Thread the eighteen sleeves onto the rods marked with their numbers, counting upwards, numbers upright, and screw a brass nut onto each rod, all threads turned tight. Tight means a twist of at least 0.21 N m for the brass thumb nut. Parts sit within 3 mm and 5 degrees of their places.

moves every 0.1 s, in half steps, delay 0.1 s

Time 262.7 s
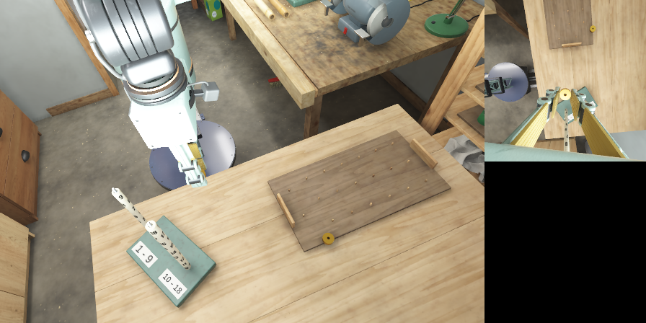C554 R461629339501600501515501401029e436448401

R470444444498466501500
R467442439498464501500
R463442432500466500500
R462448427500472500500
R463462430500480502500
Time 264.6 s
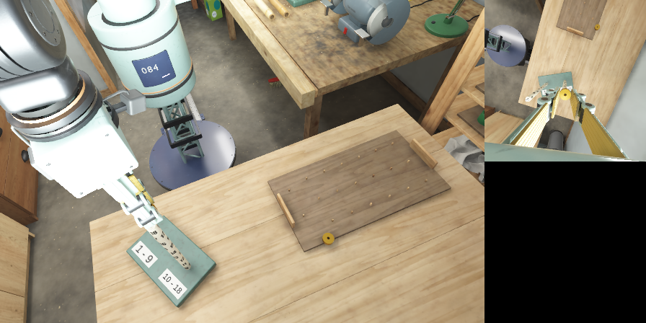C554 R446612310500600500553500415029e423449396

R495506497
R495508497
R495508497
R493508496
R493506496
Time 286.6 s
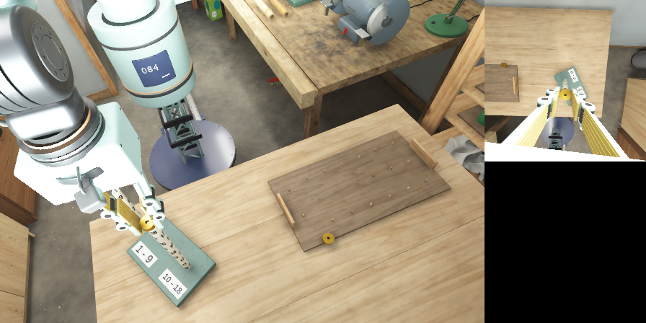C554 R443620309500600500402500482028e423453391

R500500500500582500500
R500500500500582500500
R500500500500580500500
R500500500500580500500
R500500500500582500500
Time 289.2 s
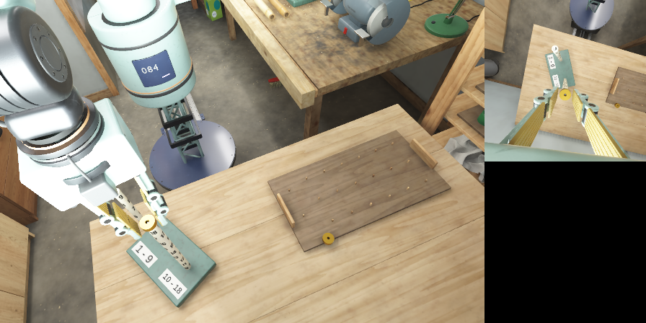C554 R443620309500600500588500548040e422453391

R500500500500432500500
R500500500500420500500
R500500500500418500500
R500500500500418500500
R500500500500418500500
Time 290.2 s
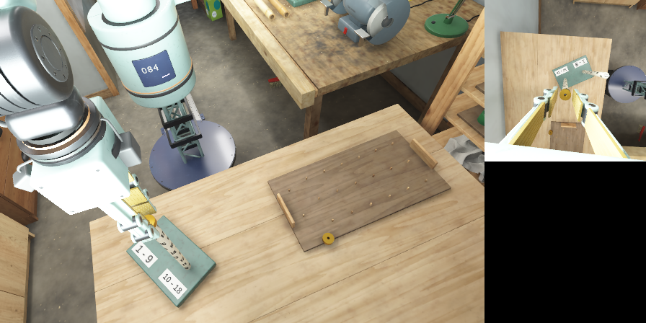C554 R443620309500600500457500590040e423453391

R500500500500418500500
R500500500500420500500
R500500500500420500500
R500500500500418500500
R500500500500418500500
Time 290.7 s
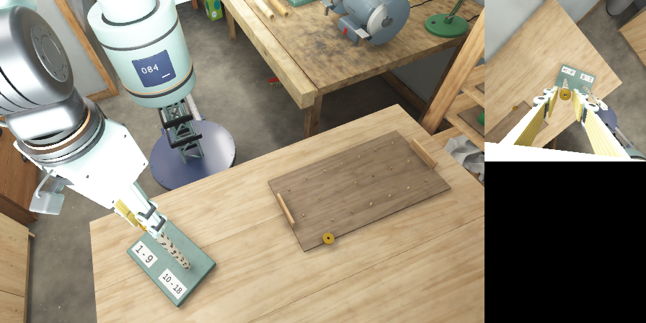C554 R443620309500600500409500541040e422453391

R500500500500418500500
R498500500500418500500
R498500500500418500500
R500500500500418500500
R502500500500418500500
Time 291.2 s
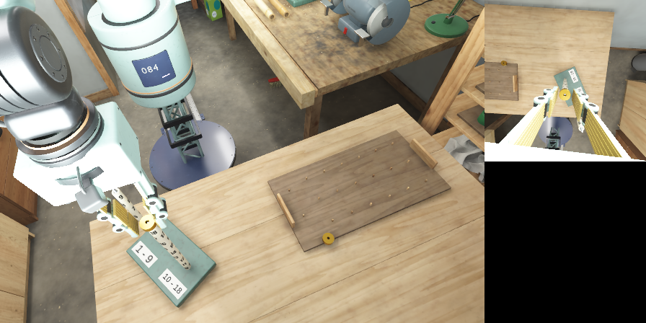C554 R443620309500600500410500457040e422453391

R500500500500420500500
R500500500500420500500
R500500500500418500500
R500500500500418500500
R500500500500418500500
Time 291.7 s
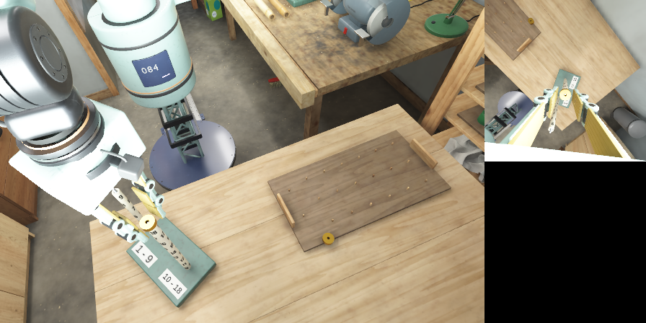C554 R443620309500600500459500409040e422453391

R500500500500418500500
R500500500500418500500
R500502500500418500500
R500502500500420500500
R500500500500420500500
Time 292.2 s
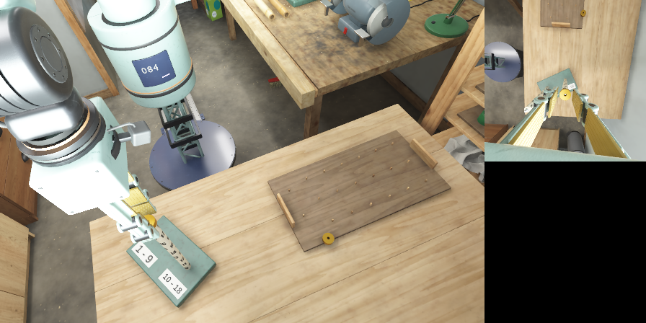C554 R443620309500600500542500409040e423453391

R500498500500418500500
R500500500500418500500
R500500500500418500500
R500500500500426500500
R500500500500456500500
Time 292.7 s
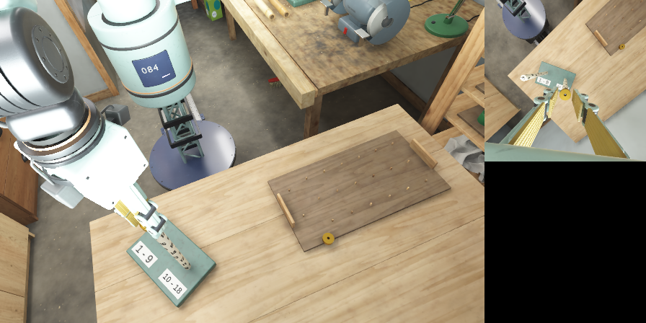C554 R443620309500600500593500464040e423453391

hold
hold
hold
R500500500500502500460
hold
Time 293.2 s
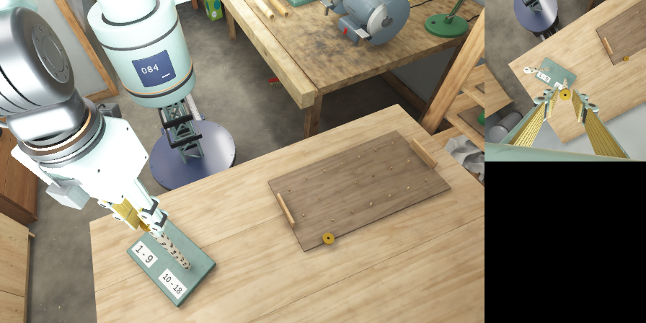C554 R443620309500600500595500469040e423453391

hold
hold
hold
hold
R500500500500506500500
R500500500500538500500
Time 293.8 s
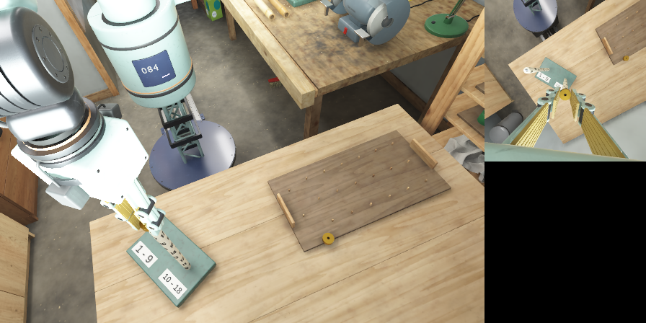C554 R443620309500600500595500468028e423453391

R500500500500568500500
R500500500500580500500
R500500500500582500500
R500500500500582500500
R500500500500582500500
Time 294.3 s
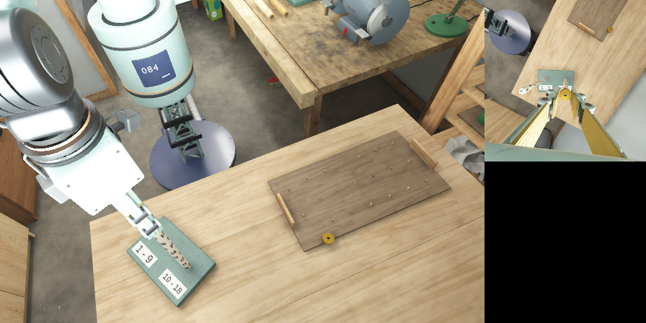C554 R443620309500600500562500422028e423453391

R500500500500582500500
R500500500500582500500
R500500500500582500500
R500500500500582500500
R500500500500582500500
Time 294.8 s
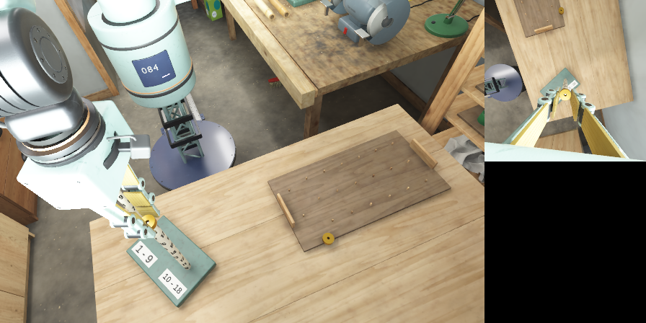C554 R443620309500600500481500402028e422453391

R500500500500582500500
R500500500500582500500
R500500500500580500500
R500500500500580500500
R500500500500582500500
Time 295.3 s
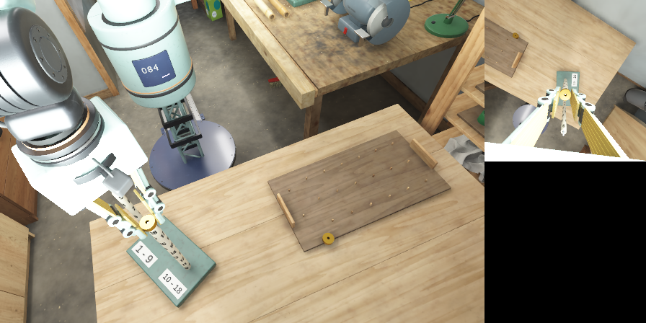C554 R443620309500600500417500444028e422453391

R500500500500582500500
R500500500500582500500
R500500500500582500500
R500500500500582500500
R500500500500582500500
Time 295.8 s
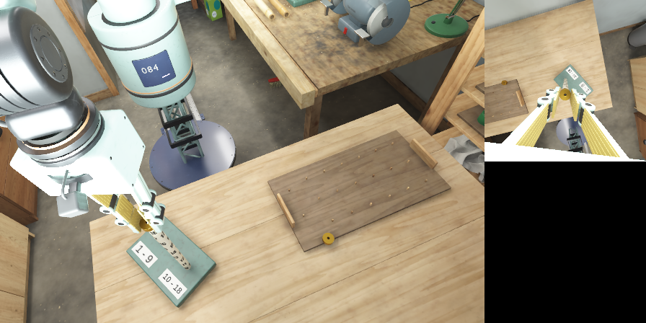C554 R443620309500600500402500519028e422453391

R500500500500582500500
R500500500500582500500
R500500500500582500500
R498500500500582500500
R498500500500582500500
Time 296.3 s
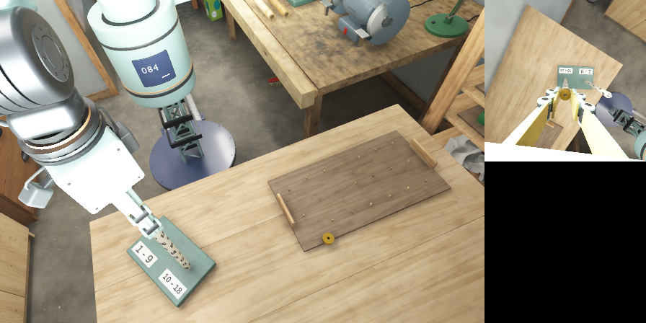C554 R443620309500600500443500582028e422453391

R500500500500582500500
R500500500500582500500
R500500500500582500500
R498500500500582500500
R498500500500582498500
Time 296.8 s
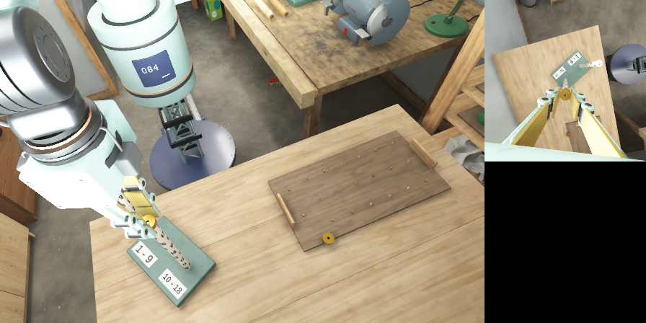C554 R443620309500600500518500598028e423453391

R498500500500582498500
R500500500500582500500
R500500500501582502500
R500500500502574500500
R500500500500544498500
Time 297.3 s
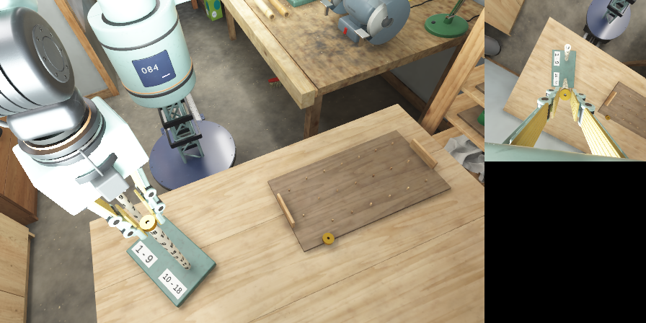C554 R443620309499600500582500557028e423453390

hold
hold
R500500500500500500512
hold
hold
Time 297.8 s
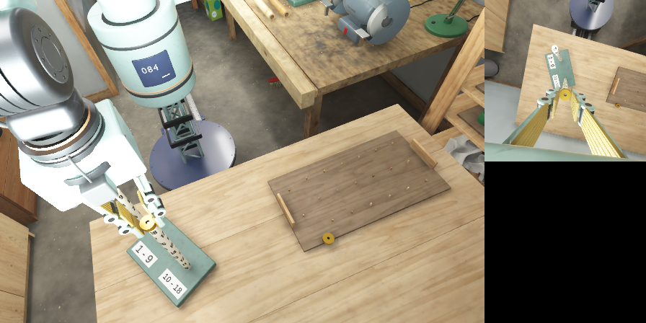C554 R443620309500600500589500547032e422453391

hold
hold
R500500500500478500500
R500500500500446500500
R500500500500426500500
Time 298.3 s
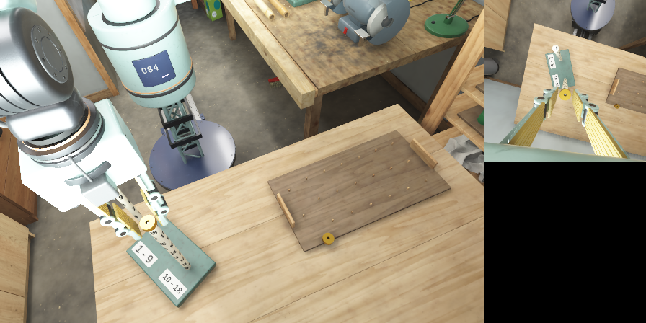C554 R443620309500600500582500557040e422453391

R500500500500420500500
R500500500500420500500
R500500500500420500500
R500500500500420500500
R500500500500420500500
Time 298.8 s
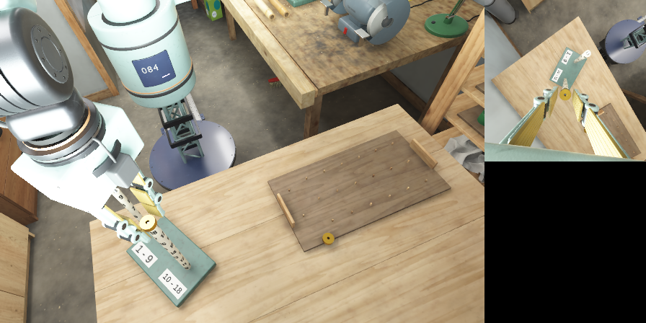C554 R443620309500600500520500598040e422453391

R500500500500420500500
R500500500500420500500
R500500500500420500500
R500500500500420500500
R500500500500422500500
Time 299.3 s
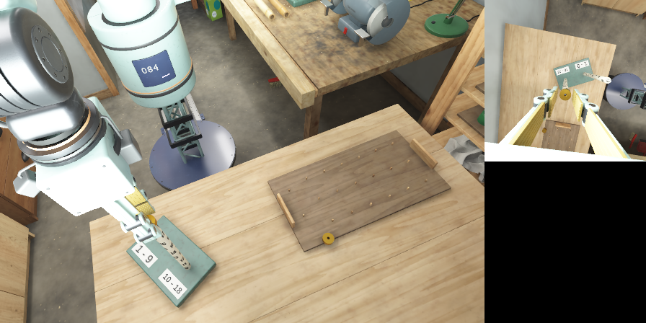C554 R443620309500600500453500588040e422453391

R500500500500422500500
R500500500500420500500
R500500500500420500500
R500500500500420500500
R498500500500420500500
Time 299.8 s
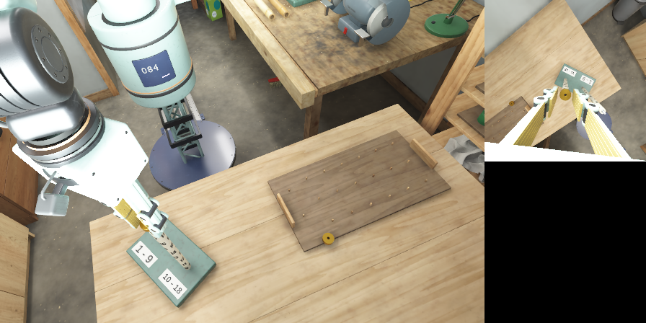C554 R443620309500600500405500532040e422453391

R498500500500422500500
R500500500500422500500
R502500500500420500500
R500500500500420500500
R500500500500420500500
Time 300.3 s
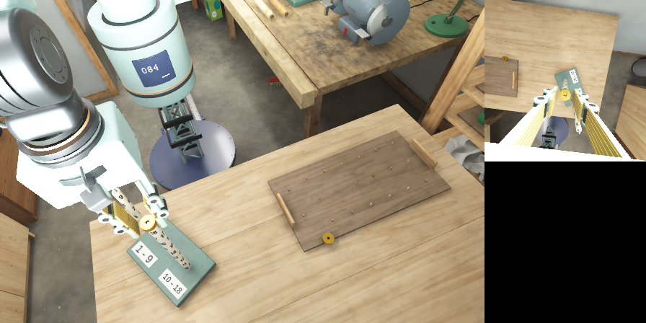C554 R443620309500600500409500458040e422453391

R500500500500420500500
R500500500500420500500
R500500500500422500500
R500500500500422500500
R500500500500420500500
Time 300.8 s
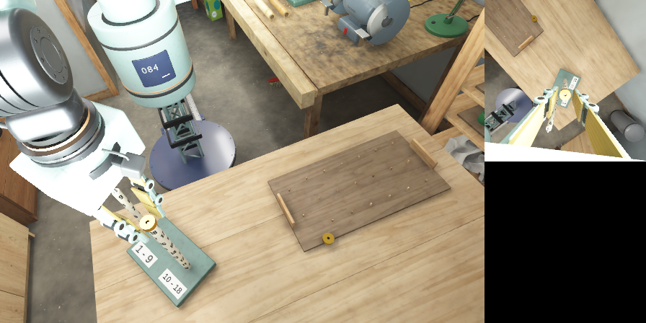C554 R443620309500600500464500407040e422453391

R500500500500420500500
R500500500500420500500
R500500500500420500500
R500500500500436500500
R500500500500468500500
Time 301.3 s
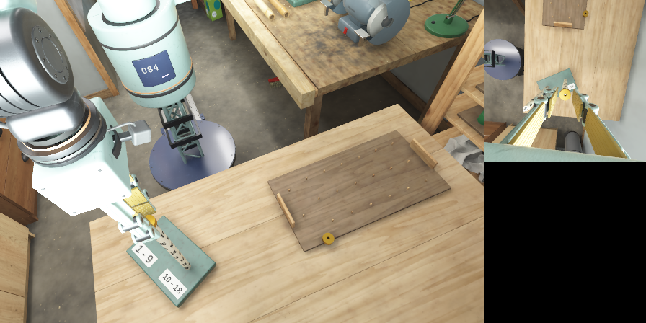C554 R443620309500600500544500410040e423453391

hold
hold
R500500500500502500460
hold
hold
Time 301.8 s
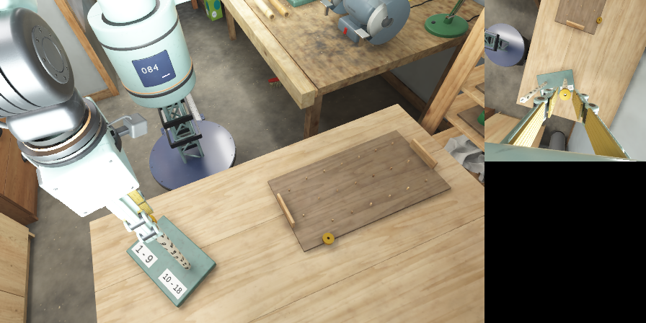C554 R443620309500600500551500414039e423453391

R500500500
R500500500500504500500
R500500500500530500500
R500500500500562500500
R500500500500578500500
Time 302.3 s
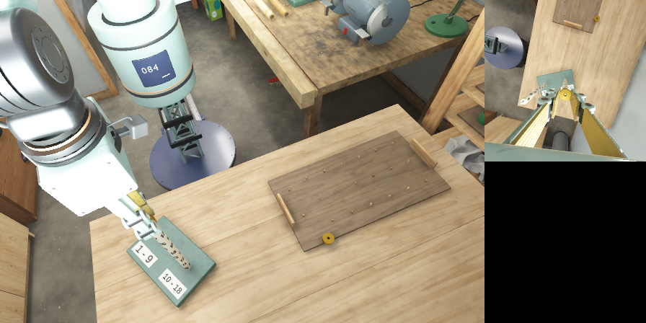C554 R443620309500600500536500407028e423453391

R500500500500580500500
R500500500500580500500
R500500500500580500500
R500500500500578500500
R500500500500578500500
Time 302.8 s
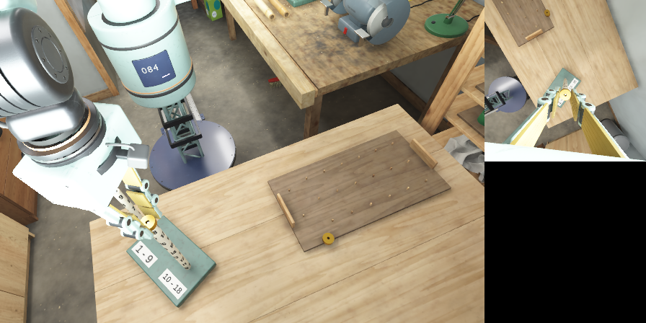C554 R443620309500600500469500405028e423453391

R500500500500580500500
R500500500500580500500
R500500500500580500500
R500500500500580500500
R500500500500580500500
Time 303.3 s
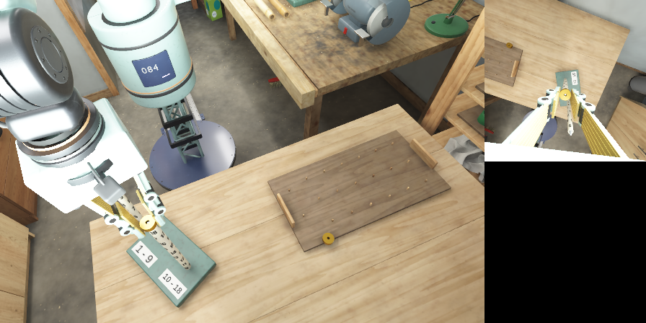C554 R443620309500600500409500459028e422453391

R500500500500580500500
R500500500500580500500
R500500500500580500500
R500500500500580500500
R500500500500580500500
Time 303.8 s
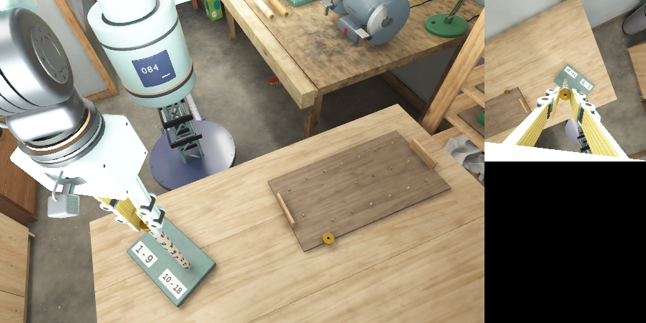C554 R443620309500600500404500527028e422453391

R500500500500580500500
R500500500500580500500
R500500500500578500500
R500500500500578500500
R500500500500580500500
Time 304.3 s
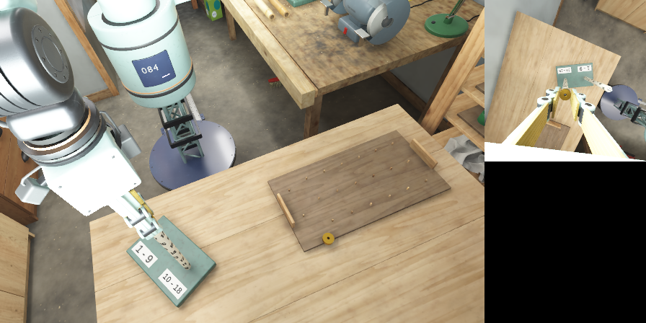C554 R443620309500600500455500589028e422453391

R500500500500580500500
R500500500500578500500
R500500500500558500500
R500500500500536500500
R500500500500526500500
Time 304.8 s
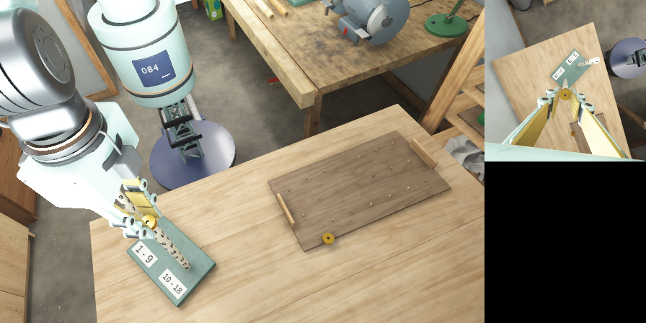C554 R443620309500600500515500599028e423453391

R498500500500524500500
R498500500500524500500
R500500500500524500500
R500500500500524500500
R500500500500524500500
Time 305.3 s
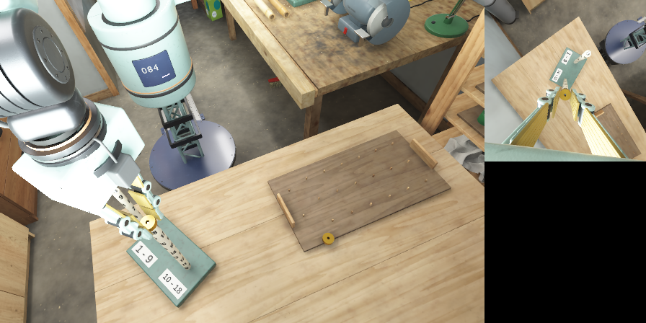C554 R443620309500600500537500593028e423453391

R500500500500524500500
R500500500500524500500
R500500500500524500500
R500500500500524500500
R500500500500526500500
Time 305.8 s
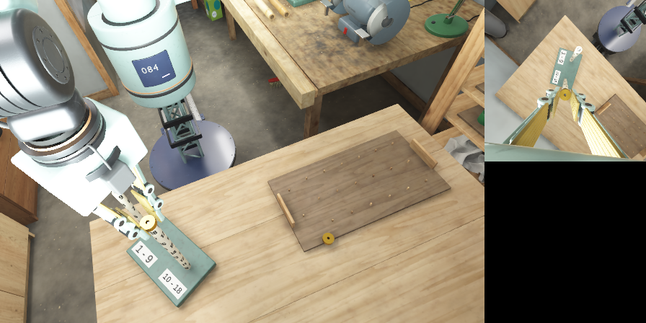C554 R443620309500600500557500582028e423453391

R500500500500526500500
R500500500500524500500
R500500500500524500500
R498500500500518500500
hold
